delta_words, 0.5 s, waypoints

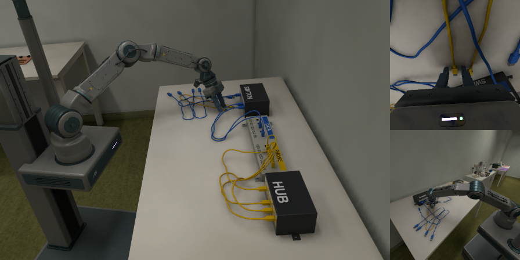R 65 799 1438, 35 91 -22, 52 0 86, 30. Base. Camera 816, -4 54 84, 100 8 0

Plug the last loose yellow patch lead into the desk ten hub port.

R up 1 close 30 B500500500
